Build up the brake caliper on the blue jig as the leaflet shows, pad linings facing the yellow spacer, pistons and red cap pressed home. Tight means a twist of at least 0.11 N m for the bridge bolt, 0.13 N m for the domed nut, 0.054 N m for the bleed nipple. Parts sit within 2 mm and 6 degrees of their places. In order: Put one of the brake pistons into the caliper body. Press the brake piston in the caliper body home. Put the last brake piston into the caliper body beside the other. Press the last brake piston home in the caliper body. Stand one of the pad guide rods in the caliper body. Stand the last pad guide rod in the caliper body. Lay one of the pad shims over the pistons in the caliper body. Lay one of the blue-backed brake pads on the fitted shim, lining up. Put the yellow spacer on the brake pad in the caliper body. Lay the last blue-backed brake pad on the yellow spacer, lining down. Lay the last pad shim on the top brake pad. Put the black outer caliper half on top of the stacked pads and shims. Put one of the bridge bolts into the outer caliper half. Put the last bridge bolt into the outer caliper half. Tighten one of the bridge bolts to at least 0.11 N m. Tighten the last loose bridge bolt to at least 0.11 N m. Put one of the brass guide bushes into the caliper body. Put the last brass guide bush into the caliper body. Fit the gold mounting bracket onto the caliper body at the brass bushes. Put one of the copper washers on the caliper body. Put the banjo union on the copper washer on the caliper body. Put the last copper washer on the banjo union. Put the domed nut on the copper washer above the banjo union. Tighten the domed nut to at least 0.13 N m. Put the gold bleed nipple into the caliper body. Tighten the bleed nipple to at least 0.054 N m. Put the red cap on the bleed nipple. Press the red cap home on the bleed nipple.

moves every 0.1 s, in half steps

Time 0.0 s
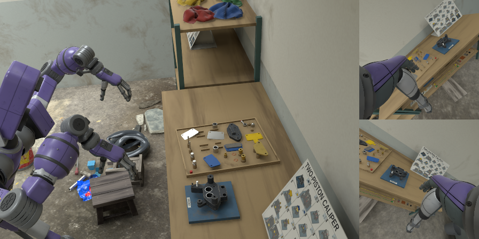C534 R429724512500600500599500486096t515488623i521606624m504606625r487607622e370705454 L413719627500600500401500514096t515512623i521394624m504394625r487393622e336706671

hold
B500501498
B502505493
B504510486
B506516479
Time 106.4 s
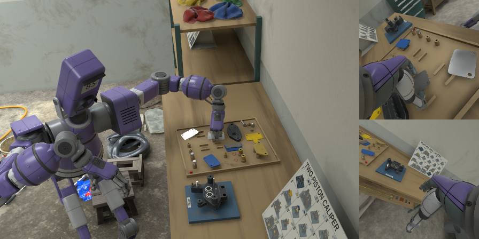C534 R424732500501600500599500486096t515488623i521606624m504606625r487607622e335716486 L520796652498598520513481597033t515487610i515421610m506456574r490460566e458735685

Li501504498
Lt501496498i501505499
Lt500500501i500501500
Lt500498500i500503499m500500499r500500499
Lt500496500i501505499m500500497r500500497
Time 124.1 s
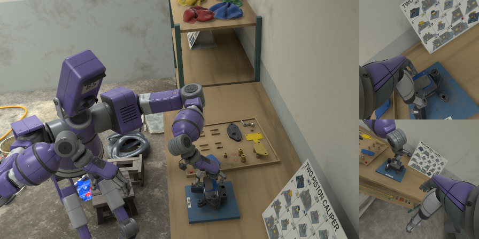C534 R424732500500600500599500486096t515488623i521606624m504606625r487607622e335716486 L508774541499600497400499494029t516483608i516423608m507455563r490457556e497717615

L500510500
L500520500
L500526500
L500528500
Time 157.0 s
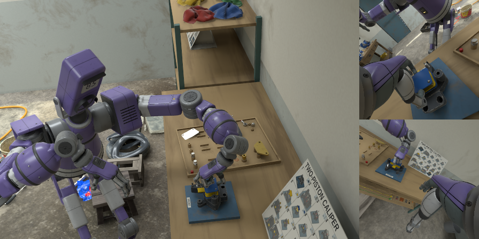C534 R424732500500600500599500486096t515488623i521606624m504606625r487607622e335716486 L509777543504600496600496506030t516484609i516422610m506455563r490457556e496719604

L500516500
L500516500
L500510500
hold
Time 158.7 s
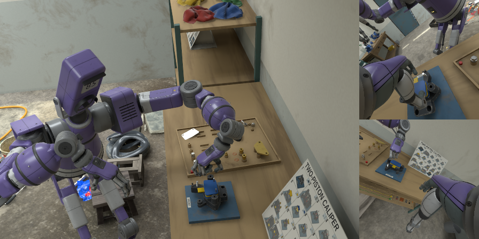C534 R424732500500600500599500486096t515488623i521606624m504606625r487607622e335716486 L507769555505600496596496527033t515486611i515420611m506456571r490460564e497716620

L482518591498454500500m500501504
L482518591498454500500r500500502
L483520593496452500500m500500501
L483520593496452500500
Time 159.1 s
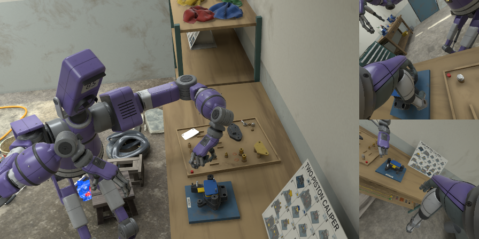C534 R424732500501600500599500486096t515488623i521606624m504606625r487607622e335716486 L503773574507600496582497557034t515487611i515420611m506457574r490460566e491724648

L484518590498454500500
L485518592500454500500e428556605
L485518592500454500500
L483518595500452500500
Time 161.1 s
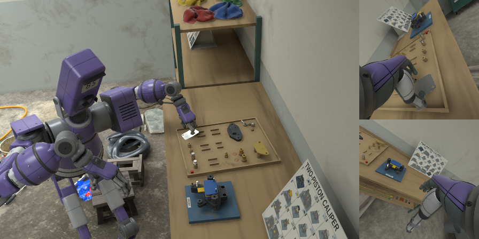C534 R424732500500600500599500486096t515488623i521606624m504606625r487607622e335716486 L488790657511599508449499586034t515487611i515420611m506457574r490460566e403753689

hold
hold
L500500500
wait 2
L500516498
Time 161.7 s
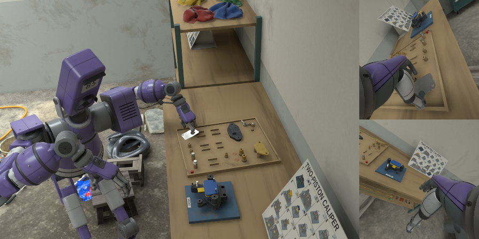C534 R424732500500600500599500486096t515488623i521606624m504606625r487607622e335716486 L488790658511599508449499586034t515487611i515420611m506457574r490460566e402753689

L500530496
L500536498500500498500
L502530500
L502518502
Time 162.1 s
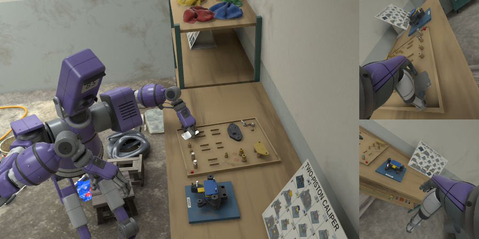C534 R424732500500600500599500486096t515488623i521606624m504606625r487607622e335716486 L489797658512599507449500586034t515487611i515420611m506457574r490460566e401757688

hold
hold
Lt501496496i501505497
hold
L500502500i501504497
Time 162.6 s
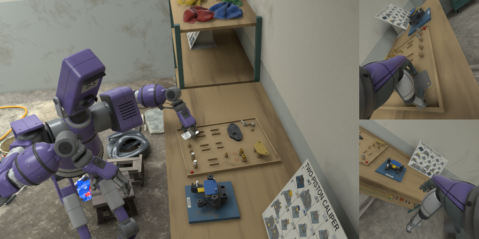C534 R424732500500600500599500486096t515488623i521606624m504606625r487607622e335716486 L489797658512599507449500586029t516484607i516423609m506457574r490460566e401757688

Lt499500501i500499501
Lt499498501i500502501m500500498r500500498
Lm500500497r500500497
L500498500t500497500i500503499m500500497
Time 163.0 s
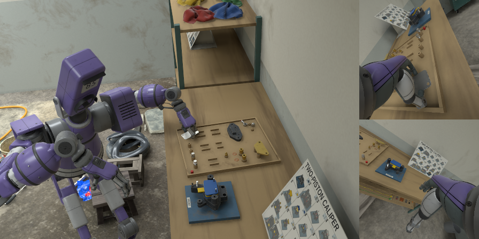C534 R424732500500600500599500486096t515488623i521606624m504606625r487607622e335716486 L488797658512599508449500586029t515484608i516423609m506457572r490460564e401757688

L500490500m500500497r500500497
L498480498m500500497r500500497
L498470498m500500497
L498470500m500500497r500499498
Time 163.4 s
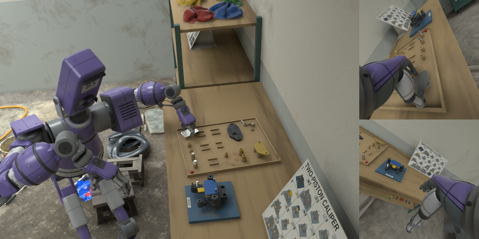C534 R424732500500600500599500486096t515488623i521606624m504606625r487607622e335716486 L488792657512599508449500586028t516483608i516423609m506457568r490460561e401755688

L500480500r500499498
L502488500m500499498
Lt501498499r500499499
L500498500
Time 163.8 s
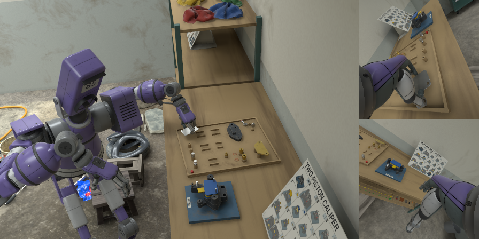C534 R424732500500600500599500486096t515488623i521606624m504606625r487607622e335716486 L488790657512599508449500586029t516483608i516423609m506456566r490458559e402754689

hold
hold
hold
L501484494500502500500t500496499i501504498
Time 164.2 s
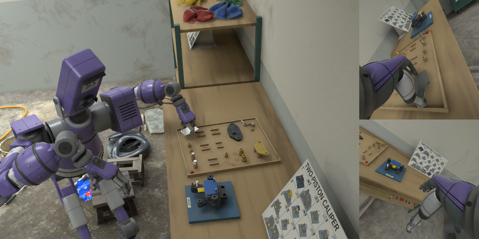C534 R424732500500600500599500486096t515488623i521606624m504606625r487607622e335716486 L488790657512599508449500586029t517483608i516423609m506456566r490458559e402754689

L502472484500508500500m500500501
L506472465500518502500r500500501
L510484448498528502500t500496498
L514486428498538502500
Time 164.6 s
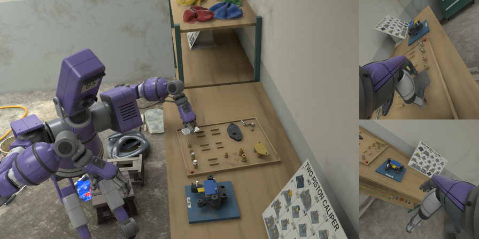C534 R424732500500600500599500486096t515488623i521606624m504606625r487607622e335716486 L490785649512599505462500593029t517483607i516423608m506456567r490458560e408751691

L514486416498544502500
L515486408500550502500
L517486407500550502500
L518486409498548502500
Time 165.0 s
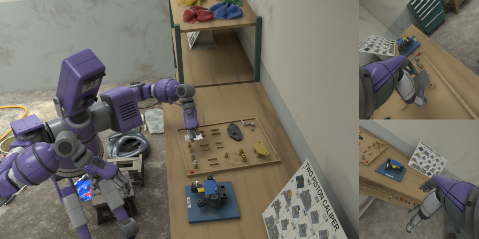C534 R424732500500600500599500486096t515488623i521606624m504606625r487607622e335716486 L493782630512599501496499600029t517482607i516422608m506456567r490458560e427750692

L518484409498548502500
L516486410500548500500e610476475
L518486409500548500500
L517486407498548502500
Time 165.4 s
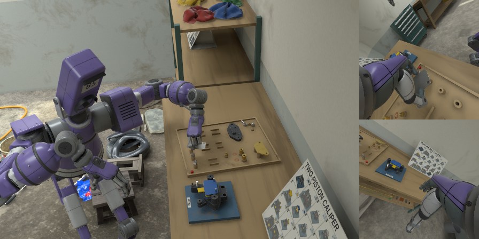C534 R424732500500600500599500486096t515488623i521606624m504606625r487607622e335716486 L497779611510599497531499595028t517482607i516422608m506456567r490458560e450746687

L517484407498548502500
L516484410500548502500
L516486410500548500500t500496499i501505499m500501501
L517486407500548500500t500496499i500504499
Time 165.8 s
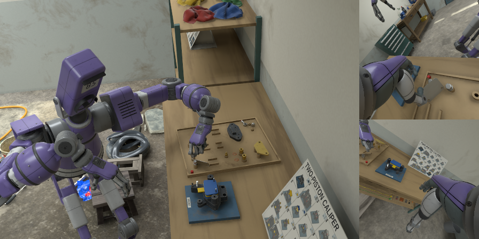C534 R424732500500600500599500486096t515488623i521606624m504606625r487607622e335716486 L500776592507600494562500579022t517479606i517428607m506456567r490458560e472739674

L518486411500546500500t500501501i500501501m500501507r500502506
L512490444500530500500t500499501i500504501
L503496477500512500500t500498501i500504501
Lt500496500i500505500r500500502
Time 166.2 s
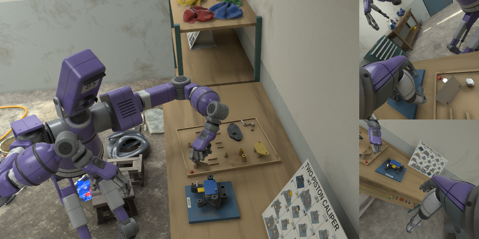C534 R424732500500600500599500486096t515488623i521606624m504606625r487607622e335716486 L502775582506600494575500566017t517477607i517432608m506457574r490460566e484731661

Lt501496500i501505500
Lt501496500i501505500
Li501505500
L500500500t500497500i500505500
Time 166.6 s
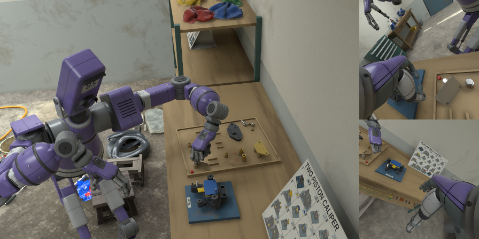C534 R424732500500600500599500486096t515488623i521606624m504606625r487607622e335716486 L502775582506600494575500567010t518472607i518438608m506457574r490460566e484731662

Lt500497500i500505500
Lt500497500i500505500
Lt500496500i501505500
Lt500496500i501505500
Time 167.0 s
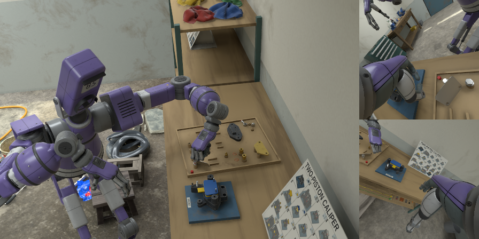C534 R424732500500600500599500486096t515488623i521606624m504606625r487607622e335716486 L502775582506600494574500567003t517468607i519443608m506457574r490460566e484731662

Lt500496500i501505500
Lt500496500i500505500
Lt500496500
hold
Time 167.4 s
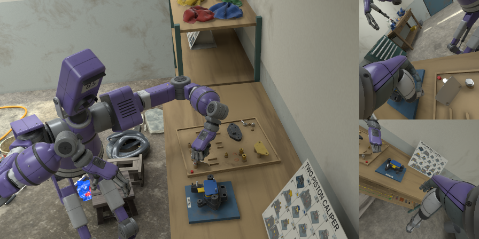C534 R424732500500600500599500486096t515488623i521606624m504606625r487607622e335716486 L502775582506600494574500567000t517464607i519448608m506457574r490460566e484731662

L498504502506496497500t500504499i499490499
L497510508513490490500t500506499i499488499
L494518517524482481500i499490500
L489528525537472474500
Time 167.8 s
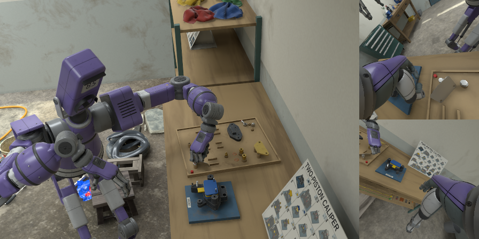C534 R424732500500600500599500486096t515488623i521606624m504606625r487607622e335716486 L501777585515599507567484572006t517468606i518438608m506457574r490460566e483731663

L487534530547468472500
L489534529547468474500
L493528523538474479500
L496518515527482487500
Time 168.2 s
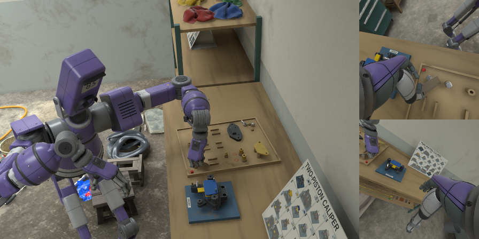C534 R424732500500600500599500486096t515488623i521606624m504606625r487607622e335716486 L500783592526588540546452575007t517469606i518437608m506457574r490460566e484730660

L497510508515490494500
L498506504510494497500
hold
hold
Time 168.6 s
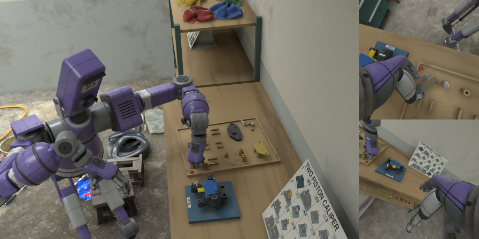C534 R424732500500600500599500486096t515488623i521606624m504606625r487607622e335716486 L500784593526585546542447573007t517469606i518437608m506457574r490460566e486729658

L500500500
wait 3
L503512508
L508522513500498500500
L510530517
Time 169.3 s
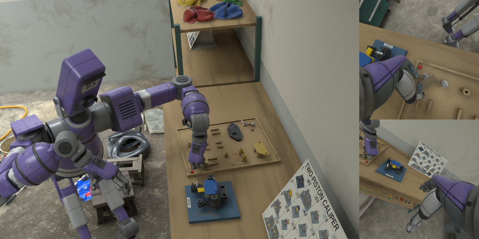C534 R424732500500600500599500486096t515488623i521606624m504606625r487607622e335716486 L501787595526585546542447574007t517469606i518437608m506457574r490460566e485730659

L510526513498498500500
L505516507
L500506504
hold
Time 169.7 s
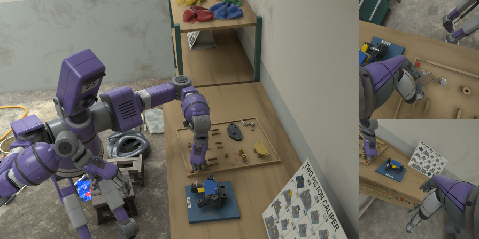C534 R424732500500600500599500486096t515488623i521606624m504606625r487607622e335716486 L501790596525585546542448574007t517469606i518437608m506457574r490460566e484731661

hold
Lt500498500i500503500
Lt500495500i500505500
Li500505500
Li501505500
Li501505500
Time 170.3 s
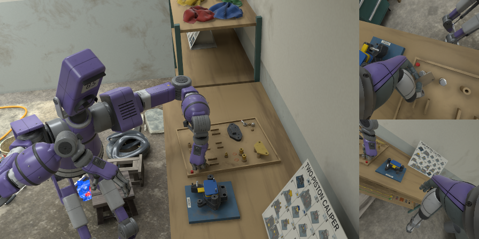C534 R424732500500600500599500486096t515488623i521606624m504606625r487607622e335716486 L501790596526585546542448574000t517465606i518442608m506457574r490460566e484731661

Lt500499500i501505499
Lt500498500i500505499
Lt500497500
Lt500497500
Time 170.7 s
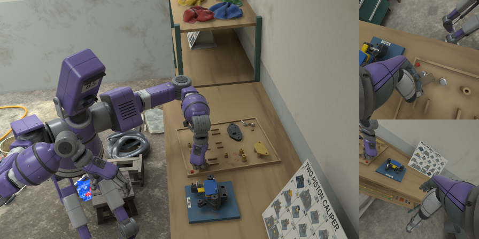C534 R424732500500600500599500486096t515488623i521606624m504606625r487607622e335716486 L501790596526585546542448574000t517463606i519447608m506457574r490460566e484731661

Lt500499500i500500501
Lt500499499i500503499r500500499
Lt501496497i501506497m500500497r500500497
Lt501493496i502508495
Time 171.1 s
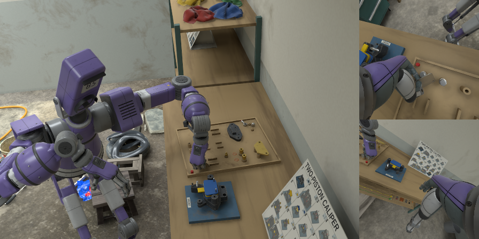C534 R424732500500600500599500486096t515488623i521606624m504606625r487607622e335716486 L501790596526585546542448574000t517462606i519448608m506457573r490460565e484731661

L502494502m500500497r500500497
L502486502t501492496i501507495m500500497r500500497
L502482502m500500497
L500482502m500500497r500500497
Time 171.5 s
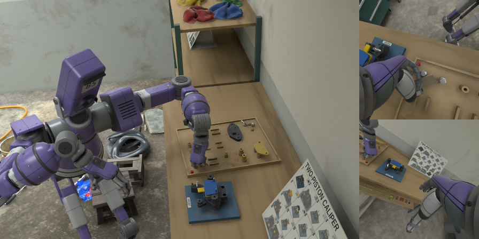C534 R424732500500600500599500486096t515488623i521606624m504606625r487607622e335716486 L502788597526585546542448574000t518461606i523449608m506457569r490460561e484731661

L500486502m500500497r500500497
L500492502
Li498507495m500500497r500499497
hold
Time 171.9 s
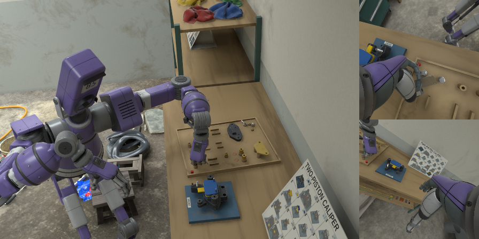C534 R424732500500600500599500486096t515488623i521606624m504606625r487607622e335716486 L502786597526585546542448574000t517461606i522449608m507457566r490459558e484731662

L500498500
Lt502493496m500499498r500499499
hold
hold
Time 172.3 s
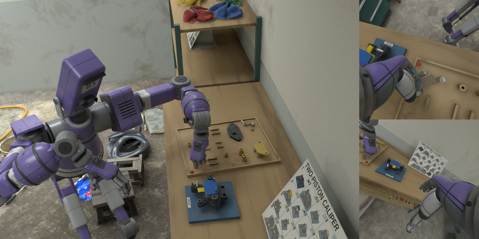C534 R424732500500600500599500486096t515488623i521606624m504606625r487607622e335716486 L502786597526585546542448574000t517461606i519449608m507456563r490458556e484731662

hold
hold
hold
hold
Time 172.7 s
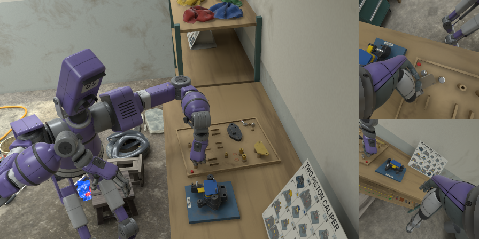C534 R424732500500600500599500486096t515488623i521606624m504606625r487607622e335716486 L502786597526585546542448574000t517461606i519449608m507456563r490458556e484731662

hold
hold
hold
hold
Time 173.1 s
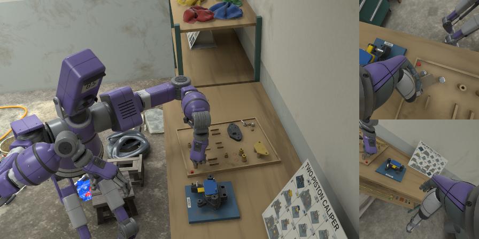C534 R424732500500600500599500486096t515488623i521606624m504606625r487607622e335716486 L502786597526585546542448574000t517461606i519449608m507456563r490458556e484731662

hold
L511492507502510498500
L524484513504520498500
L532478518504528496500
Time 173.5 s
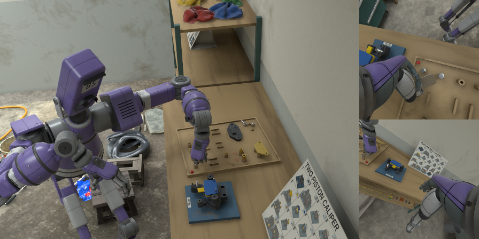C534 R424732500500600500599500486096t515488623i521606624m504606625r487607622e335716486 L504784598530584545546446571000t517461606i519449608m507456563r490458556e483731662

L534478518505532493500
L528488517505538491500
L519502512505542491500
L509514509505542491500
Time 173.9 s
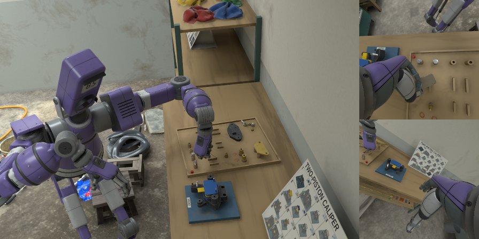C534 R424732500500600500599500486096t515488623i521606624m504606625r487607622e335716486 L511782601545581538560442555000t517461606i519449608m507456563r490458556e483732663

L503518506505540489500
L501520506503538490500
L501520506501538490500e488502518
L501520506501536492500
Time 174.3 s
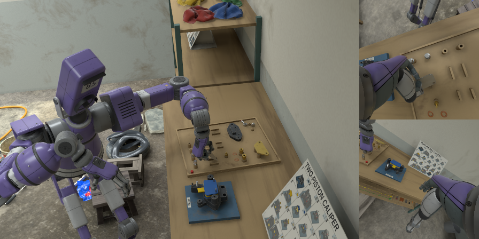C534 R424732500500600500599500486096t515488623i521606624m504606625r487607622e335716486 L512786602559577525568436536000t517461606i519449608m507456563r490458556e481733665

L500516504501532494500
L500512502500522496500
L500506502500512498500
L500502500500506498500
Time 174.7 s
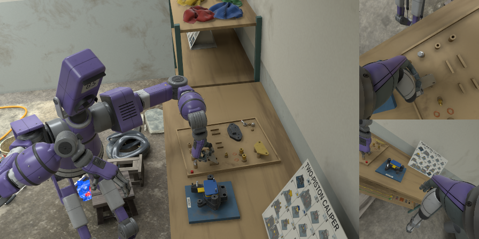C534 R424732500500600500599500486096t515488623i521606624m504606625r487607622e335716486 L512788602565574514571433523000t517461606i519449608m507456563r490458556e479733667

L500500500
hold
hold
hold
L500504500
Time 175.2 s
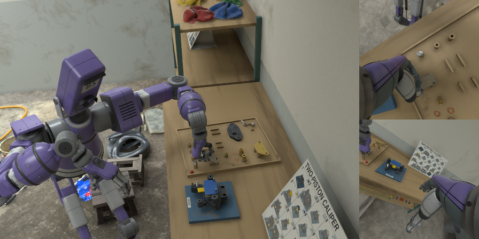C534 R424732500500600500599500486096t515488623i521606624m504606625r487607622e335716486 L512788602566574513571433523000t517461606i519449608m507456563r490458556e479734667

L502508502502498502500
L502508502
L502506502t503493497m500499500r500499500
hold
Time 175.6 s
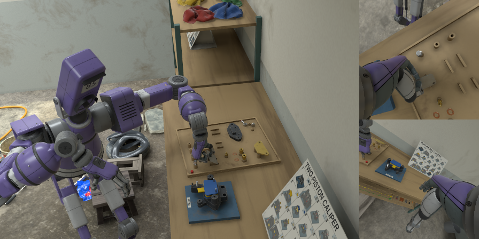C534 R424732500500600500599500486096t515488623i521606624m504606625r487607622e335716486 L513790603565575515571433523000t517461606i519449608m507455563r490457556e479733667

hold
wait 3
Lt501496499i501504498
L500502500500502502500t500500499i500501500
L500502500499502508500t500501500i500499500
